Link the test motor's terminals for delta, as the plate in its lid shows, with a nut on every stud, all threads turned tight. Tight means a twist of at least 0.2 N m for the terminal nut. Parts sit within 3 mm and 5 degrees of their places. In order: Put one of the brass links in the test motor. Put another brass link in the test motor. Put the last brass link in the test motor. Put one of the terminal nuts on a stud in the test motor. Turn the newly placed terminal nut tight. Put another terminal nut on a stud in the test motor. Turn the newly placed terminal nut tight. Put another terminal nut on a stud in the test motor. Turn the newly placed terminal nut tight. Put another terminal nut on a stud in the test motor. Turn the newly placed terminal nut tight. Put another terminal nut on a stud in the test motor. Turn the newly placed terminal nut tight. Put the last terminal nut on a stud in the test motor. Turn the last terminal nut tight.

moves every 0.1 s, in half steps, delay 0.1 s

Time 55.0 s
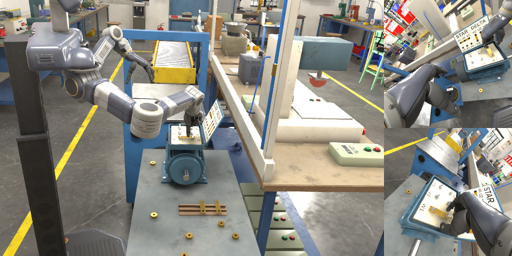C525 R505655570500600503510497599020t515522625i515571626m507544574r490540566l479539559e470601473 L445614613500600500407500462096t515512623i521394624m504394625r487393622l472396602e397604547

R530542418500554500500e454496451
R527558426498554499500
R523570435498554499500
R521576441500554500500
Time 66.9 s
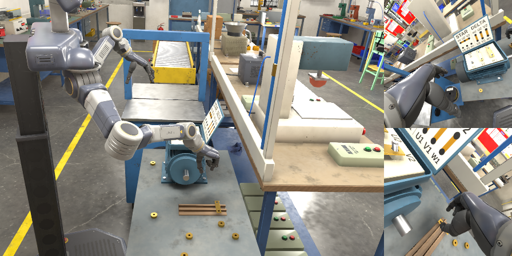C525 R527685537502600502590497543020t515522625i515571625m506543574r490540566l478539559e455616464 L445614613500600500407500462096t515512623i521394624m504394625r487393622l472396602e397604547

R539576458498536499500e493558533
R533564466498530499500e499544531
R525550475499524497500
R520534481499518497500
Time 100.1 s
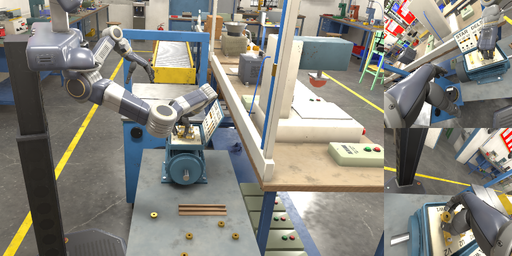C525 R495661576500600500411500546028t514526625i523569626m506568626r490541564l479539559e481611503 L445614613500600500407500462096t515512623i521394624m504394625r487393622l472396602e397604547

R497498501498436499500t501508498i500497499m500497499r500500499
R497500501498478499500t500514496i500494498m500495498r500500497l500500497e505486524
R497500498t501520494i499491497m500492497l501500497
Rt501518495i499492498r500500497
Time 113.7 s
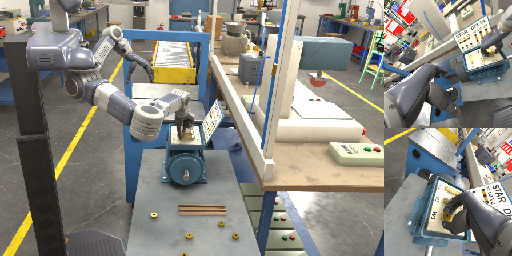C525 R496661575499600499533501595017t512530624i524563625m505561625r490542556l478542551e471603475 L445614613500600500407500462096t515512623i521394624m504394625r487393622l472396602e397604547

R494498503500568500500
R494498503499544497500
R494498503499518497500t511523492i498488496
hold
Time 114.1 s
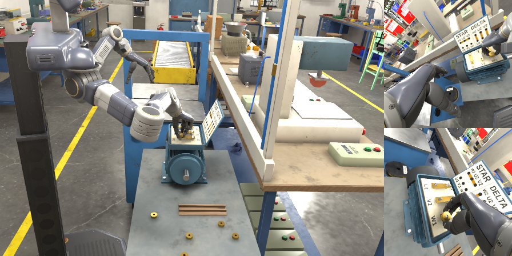C525 R495661575499600500565501576016t510531624i524563625m505562625r490543556l478542551e471606477 L445614613500600500407500462096t515512623i521394624m504394625r487393622l472396602e397604547

hold
R494498503500522500500
R494498503500546500500
R494498503500552500500t513523492i497487496e515522536
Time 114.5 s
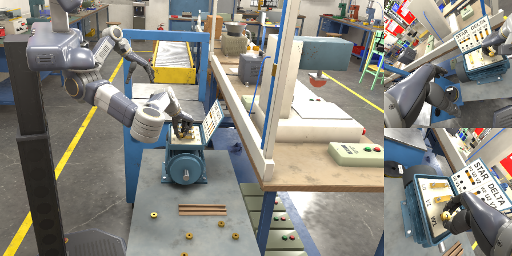C525 R496661575499600500571500570016t511531624i524563625m505561625r490543556l478542551e471607478 L445614613500600500407500462096t515512623i521394624m504394625r487393622l472396602e397604547

R495498504498546499500
R494498503498528499500
hold
R495498504
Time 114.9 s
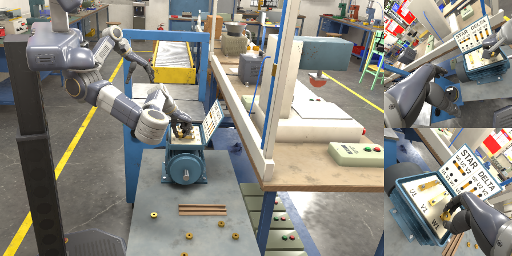C525 R495661575500600500589500545016t511531624i523562625m505562625r490543556l478542551e474611484 L445614613500600500407500462096t515512623i521394624m504394625r487393622l472396602e397604547

Rt515523491
R494498503500504500500
R494498503500526500500
R494498506497546501500
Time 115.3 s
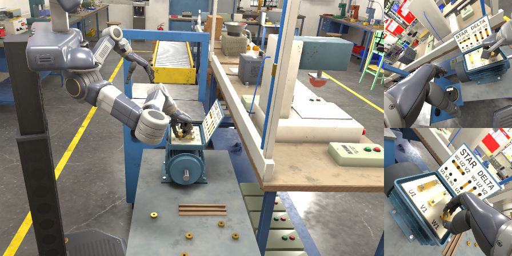C525 R495661575500600501590500543016t511531624i523563625m505562625r490543556l478542551e474612484 L445614613500600500407500462096t515512623i521394624m504394625r487393622l472396602e397604547

R494498506497536501500e516510541
Re508500518
R494498506500504500500t516524491i498487495
hold
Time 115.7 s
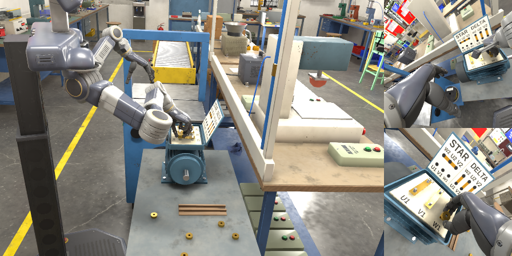C525 R495661575499600500597501523016t511531624i524563625m505562625r490543556l478542551e476614490 L445614613500600500407500462096t515512623i521394624m504394625r487393622l472396602e397604547

Rt512518495i498489497m500492497
Rt504506499i499496499m500498499
R493498508500498500500t500499500i499501500m500501500
R494498506t500498500i499502500m500503500
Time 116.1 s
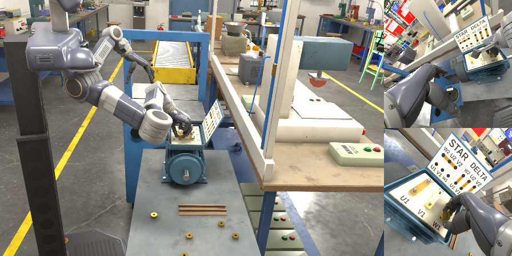C525 R495661575499600500598501522017t510530624i524563626m505562625r490543556l478542551e476614491 L445614613500600500407500462096t515512623i521394624m504394625r487393622l472396602e397604547

R494498506500492500500t501497500i499503500m500503500
R495498504498466499500t501496500i500504500m500504500
R497500501498436499500t503495500i500504500m501504500r500498504l501498502e483472445
R498498499500422500500t503497501m502504500r500499503l500499503
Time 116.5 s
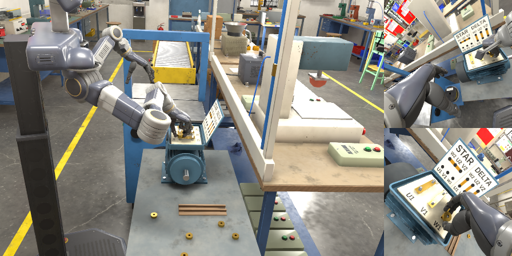C525 R495661576499600500592501540026t511526624i524568626m505567625r490543556l478542551e475613488 L445614614500600500407500462096t515512623i521394624m504394625r487393622l472396602e397604547

R499498497500420500500t503498501m501502500r500498507l501498506
R498500499500420500500t502500500r500500504e487454461
R499500502500422500500t502505500i500496500m500497500r500499506l501499505e498444476
R501496503503446499500t501506500i500494500m500490500e501456489
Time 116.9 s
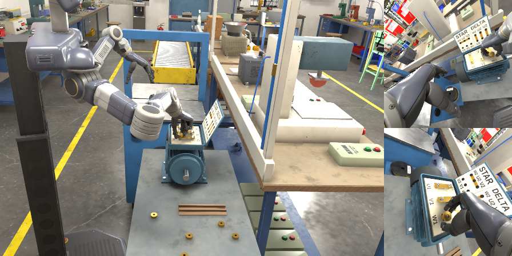C525 R495662575499600499553502585030t514524624i524569626m506569625r490541563l479539557e471604477 L445614613500600500407500462096t515512623i521394624m504394625r487393622l472396602e397604547

R501496503503474499500i500494500m500496500l500500502
R499498502500490500500t501500500i500494500m500495500
Rt500506498i500498499m500499499
Rt501515496i499495498m500494498r500500498l500500498
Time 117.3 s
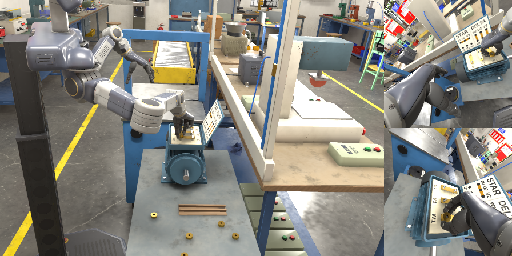C525 R495661576499600500536501593021t516527625i524562626m506564626r490540566l479539560e472598475 L445614613500600500407500462096t515512623i521394624m504394625r487393622l472396602e397604547

Rt501524492i498491496m500491495r500500497
R497498501500502500500t501521493m500491496l501500497
R497498501500522500500t500519494i499492497r500500497l501501497
R497498501500542500500t500519494r500500497
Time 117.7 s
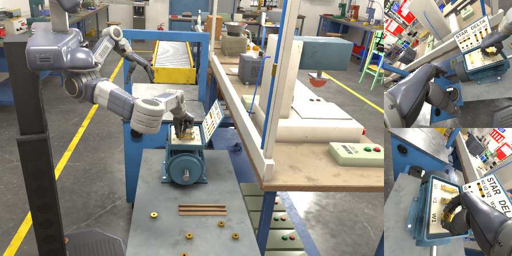C525 R495661575499600499539501592017t516530624i523562625m506563625r490540563l479539557e472599475 L445614613500600500407500462096t515512623i521394624m504394625r487393622l472396602e397604547

R497498501500550500500l501501498
R499498502498546499500t503519494i499493498m499490496r500500497l500500498
R500498500499530497500t505521493i499492498m499488495l500500498
Rt507522493m499487495r500501497l500500498
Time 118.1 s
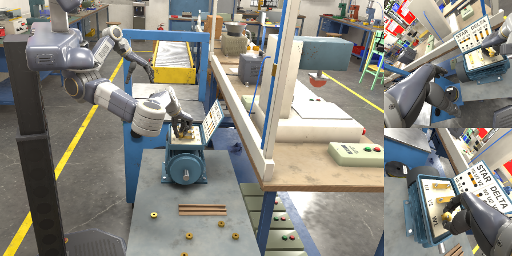C525 R495661576499600500566501575017t511530624i524560624m507565625r490540559l479540554e472602477 L445614613500600500407500462096t515512623i521394624m504394625r487393622l472396602e397604547

Rl500501498
Rt508522492m499486494
Rr500501499l500501499
Re493528501
Re482562499
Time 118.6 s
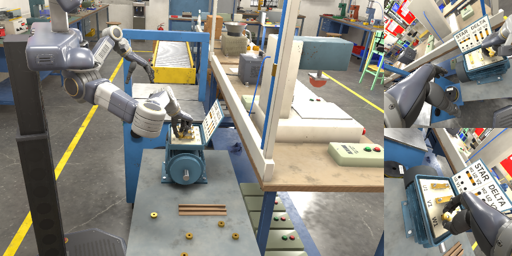C525 R495661576500600500568500573016t512530624i524559625m507565625r490542557l478541552e473603478 L445614613500600500407500462096t515512623i521394624m504394625r487393622l472396602e397604547

Rt508522492r499501499e476578502
Re472580509
Re471578516
Re469576519
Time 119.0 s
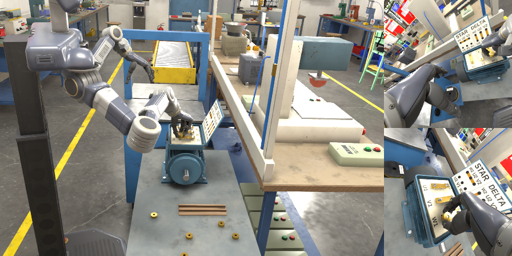C525 R495661576500600500568500573016t513531624i524560625m507565625r490543556l478541551e468618478 L445614613500600500407500462096t515512623i521394624m504394625r487393622l472396602e397604547

Re466574524
Rt508522493l500500499e465570531
Re464564535
Re465560538
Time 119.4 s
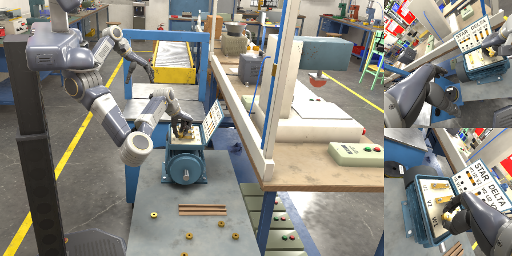C525 R495661576500600500568500573016t514530624i524560625m507565625r490543556l478542551e458637485 L445614613500600500407500462096t515512623i521394624m504394625r487393622l472396602e397604547

Re475540528
hold
hold
Rt506519494i498494498m499487495
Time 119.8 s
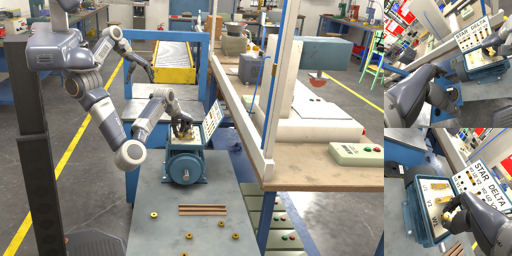C525 R495661576500600500568501573016t515530624i524560625m507565625r490543556l478541551e455642489 L445614613500600500407500462096t515512623i521394624m504394625r487393622l472396602e397604547

Rt503508498i499498499m499495498
Rt500499500i500501500m500501500
Rt500498500i500502500m500502500
Rt500497500i500503500m500503500
Rt500497500i500503500m500504500
Rt500492500i500510500m500507500r500500503l501499503
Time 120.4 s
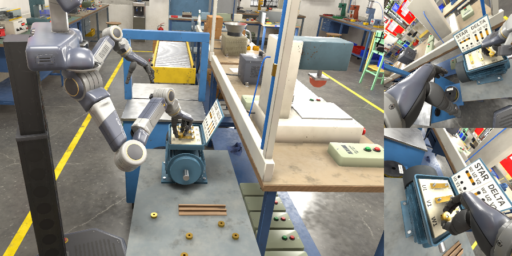C525 R495661575500600500568500573022t514528624i524563625m507567625r490543556l478541551e455642489 L445614613500600500407500462096t515512623i521394624m504394625r487393622l472396602e397604547

Ri500512500m500505500r500499504l500499503
Rt501495500i499508500r501497505l501498506
Ri499502500r500498505l500499503
R496498503r500500504
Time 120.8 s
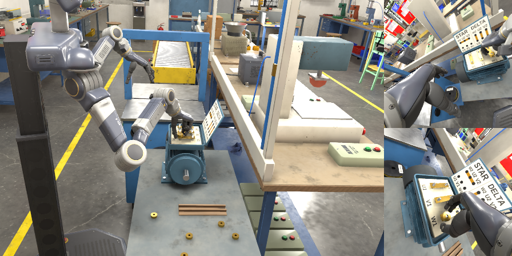C525 R495661575500600500568500573038t515520624i524574625m507573625r490541560l478540554e455642489 L445614613500600500407500462096t515512623i521394624m504394625r487393622l472396602e397604547

Rr500500504l500500502
R497496501r500500502
R497482501r500500502
R495462497500496500500r500500501l501500502
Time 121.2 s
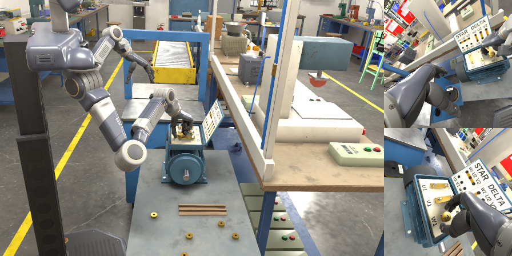C525 R495661575500600500568500573038t515520624i523573625m507573625r490540565l478539557e455642489 L445614613500600500407500462096t515512623i521394624m504394625r487393622l472396602e397604547

R489452475500482500500
R482454446500466500500
R475476422500456500500
R470504410499450502500
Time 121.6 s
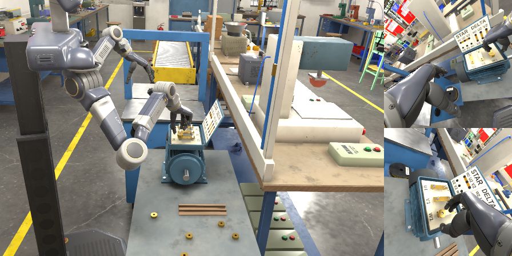C525 R493652567500600500554500584038t515520624i523573625m507573625r490540566l479539559e453639481 L445614613500600500407500462096t515512623i521394624m504394625r487393622l472396602e397604547

R469532412499450502500
R472552418500450500500
R475566426500450500500
R476572432499448502500
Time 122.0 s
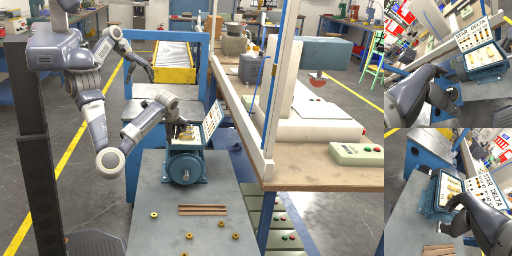C525 R487658550500600500524500597038t515520624i523573625m507573625r490540566l479539559e440642473 L445614613500600500407500462096t515512623i521394624m504394625r487393622l472396602e397604547

R477576435499448502500e457502483
R479576435500450500500e468498484
R479576435498450499500e477496487
R479578435498448499500e488494489
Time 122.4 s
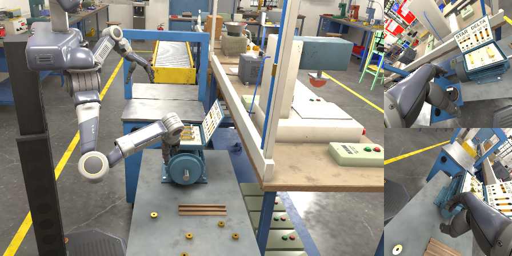C525 R483675536499600500486500599038t515520624i523573625m507573625r490540566l479539559e429644470 L445614613500600500407500462096t515512623i521394624m504394625r487393622l472396602e397604547

R479580438498448499500e497492489
R479578440500450500500e503492490
R480576441500452500500e508490493
R482572446498454499500
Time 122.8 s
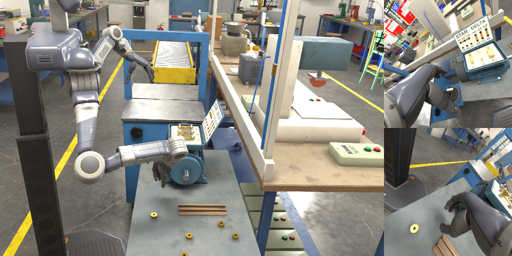C525 R478692522500600500450500587038t515520624i523573625m507573625r490540566l479539559e427642468 L445614613500600500407500462096t515512623i521394624m504394625r487393622l472396602e397604547

R483562456498460499500
R485548464500468500500
R490536474501476498500
R492528482499482497500
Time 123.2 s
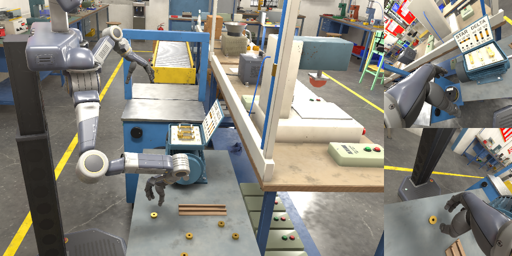C525 R475706511500600500427500568038t515520624i523573625m507573625r490540566l479539559e429641467 L445614613500600500407500462096t515512623i521394624m504394625r487393622l472396602e397604547

R494516490498490499500
hold
hold
hold
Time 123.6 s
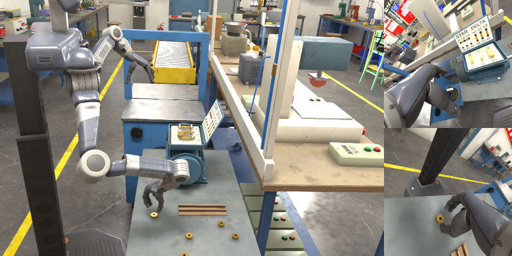C525 R474711509500600499421501562038t515520624i523573625m507573625r490540566l479539559e430641467 L445614613500600500407500462096t515512623i521394624m504394625r487393622l472396602e397604547

R496512503
R496524503
R496530503
R496532503t500503500i500498500m500497500
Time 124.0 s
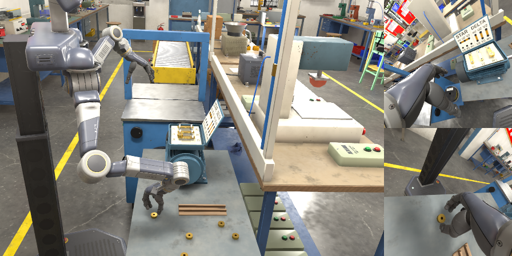C525 R474714509500600499421501562038t515520624i523573625m507573625r490540566l479539559e430642468 L445614613500600500407500462096t515512623i521394624m504394625r487393622l472396602e397604547

R497526501t500504499i500499500m500497499
R497518501t500503500i500498500m500497500
R499512502t500504500i500496500m500495500
R499506502
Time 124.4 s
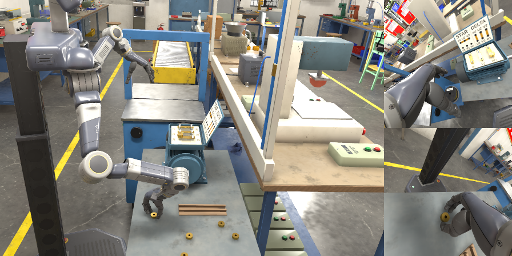C525 R474720509500600499421501562032t515523624i523571625m507570625r490540566l479539559e431643470 L445614613500600500407500462096t515512623i521394624m504394625r487393622l472396602e397604547

R497502501t500503500i500496500m500495500
R497500501t500503500i500496500m500495500
Rt500503500m500495500
Rt500503500i500496500m500495500
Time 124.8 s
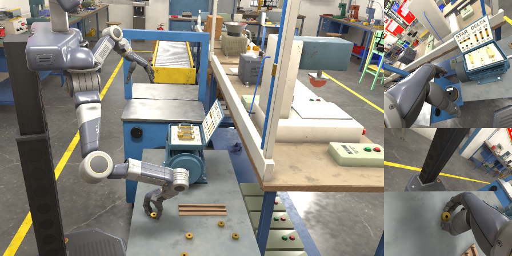C525 R474720509500600499421501562023t516527624i523566625m507564626r490540566l479539559e431644471 L445614613500600500407500462096t515512623i521394624m504394625r487393622l472396602e397604547

Rt499499500i500496500m500500499
Rm500501499
Rt500503499i500501500m500497499
Rt501510498i500499499m500494499r500500498l500500499
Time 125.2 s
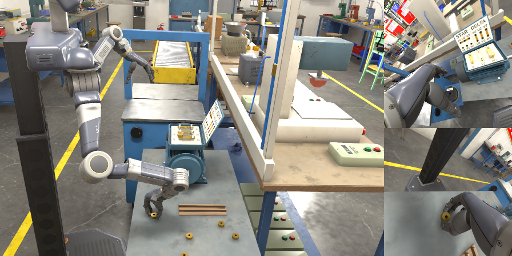C525 R474720509500600499421501562022t515526624i524563625m507563625r490540566l479539559e431644471 L445614613500600500407500462096t515512623i521394624m504394625r487393622l472396602e397604547

Rt501508499m500495500r500500497l500500497
R497492501t501506499
R497484501t501506499i499497500m499496499r500500497l501500497
R497474501t501508498i499497499m499495497r500500497l501501498e502490488
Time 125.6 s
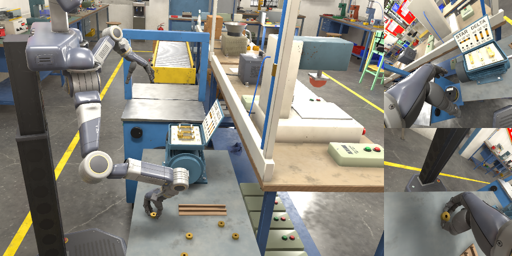C525 R474719509500600499421501562020t516528624i524564625m507562626r490540563l479539557e431644471 L445614613500600500407500462096t515512623i521394624m504394625r487393622l472396602e397604547

R499466502t500509498i499496499l501501498
R498462499t500510498i500495499m500494498r500500497l500501498
R497462501l500500498
R497474501r500501497l500500498
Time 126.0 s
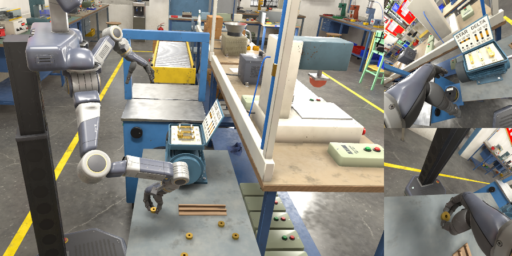C525 R474712509500600499421501562019t516528624i524564625m506561625r490540560l479540554e430642468 L445614613500600500407500462096t515512623i521394624m504394625r487393622l472396602e397604547

R499490502500498500500l500501498
Rt500511497m500494497
Rt501513497i499494498m500493497r500501499l500501499
hold
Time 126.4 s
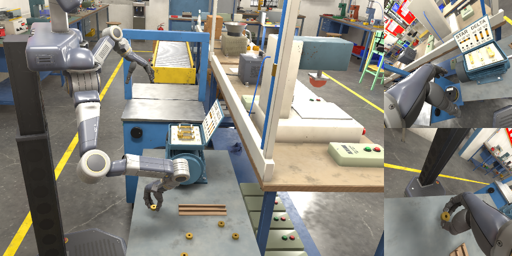C525 R474710509500600499421501561019t516528624i524563625m506561626r490541557l478541552e430641467 L445614613500600500407500462096t515512623i521394624m504394625r487393622l472396602e397604547

Rr499501499
R501486510t501513496r499501499
R510462526500498500500
R521440544
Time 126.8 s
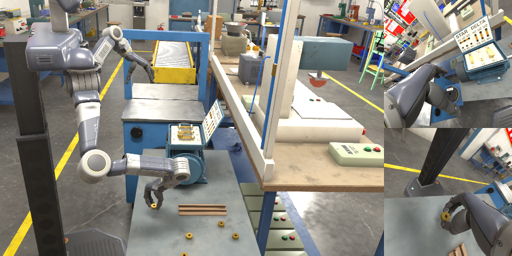C525 R474708510500600499421501561018t516528624i524563625m507560625r490542556l478542551e431641467 L445614613500600500407500462096t515512623i521394624m504394625r487393622l472396602e397604547

R528426557500496500500
R529418562500494500500e560476511
R528416564500494500500e566472514
R529416562500492500500e568466517
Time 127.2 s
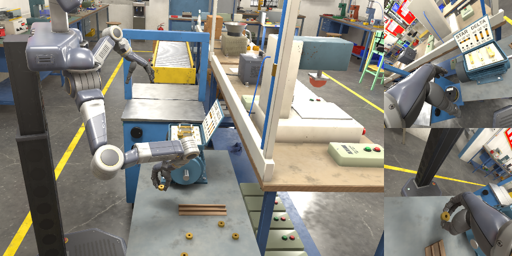C525 R481692523500600499419501558018t516528624i524563625m507560625r490542556l478542551e441637469 L445614613500600500407500462096t515512623i521394624m504394625r487393622l472396602e397604547

R530414560501492498500e576448515
R530414560501492498500e576444520
R529416562500490500500e576438528
R528416564500490500500e575432535
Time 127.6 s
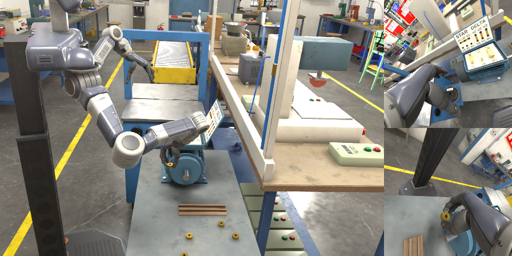C525 R489671538500600499414501552018t516528624i524563625m507560625r490542556l478542551e461624474 L445614613500600500407500462096t515512623i521394624m504394625r487393622l472396602e397604547

R530418565500490500500e568442547
R531422568502488501500e562446557
R534426571502488501500e561432564
R537438578501488498500e557436578
